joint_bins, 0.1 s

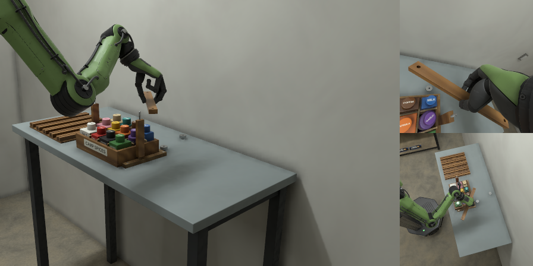R joints 10 32 115 -104 55, 469 -384 218, -2 -3 -100, 57 -82 2, 22, tips 15 28 124, 24 64 125, 6 65 125, -10 43 56. Torso joints 885. Base. Camera -691 -1098 557, 86 40 -32, 43 -90 4

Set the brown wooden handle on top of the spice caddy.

129 122 134 127 116 19 128 128 128 128 128 128 128 128 128 128 128 128 128 128 128 128
